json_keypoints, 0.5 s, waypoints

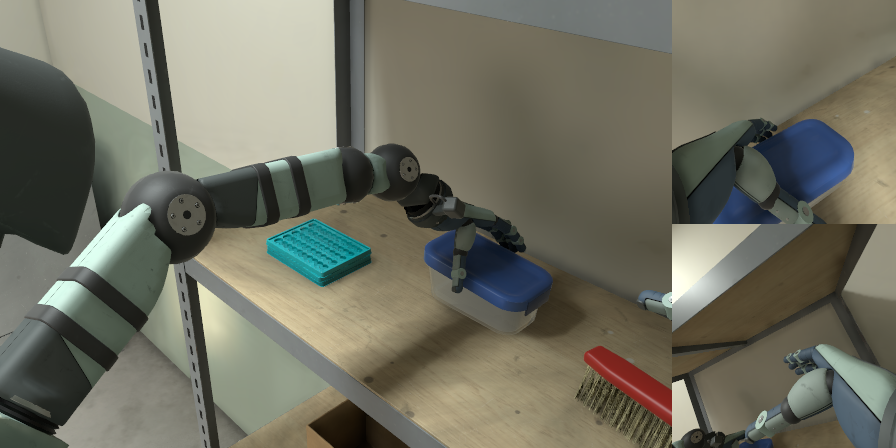R 513 -145 319, 31 95 -5, 90 -28 35, 81, tips 13 -10 103, 18 89 104, 3 90 105, -11 90 102. L 724 182 66, 5 -42 -90, -100 -2 -5, 81, tips 13 25 94, 18 -104 95, 3 -104 96, -11 -105 93. Camera 57 -291 582, 57 67 -48, 76 -65 -2
{"right": {"points": [475.8, -258.6, 324.9, 468.3, -130.9, 301.1, 558.5, -158.7, 335.9], "thumb": [12.5, -10.3, 103.3], "index": [17.8, 89.0, 104.3], "middle": [3.3, 89.6, 105.3], "ring": [-10.6, 89.9, 102.2]}, "left": {"points": [718.2, 233.1, 174.4, 673.7, 181.3, 63.7, 774.2, 182.9, 68.2], "thumb": [13.0, 25.4, 94.4], "index": [18.1, -104.0, 94.7], "middle": [3.0, -104.3, 95.7], "ring": [-10.7, -104.9, 92.7]}}

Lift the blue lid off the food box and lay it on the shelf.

{"right": {"points": [476.5, -257.5, 324.9, 469.0, -129.9, 300.9, 559.2, -157.6, 335.8]}, "left": {"points": [718.7, 232.1, 169.8, 674.0, 181.3, 58.7, 774.5, 182.7, 63.2], "thumb": [13.0, 24.1, 95.3], "index": [18.0, -102.5, 95.6], "middle": [3.0, -102.9, 96.6], "ring": [-10.7, -103.4, 94.2]}}
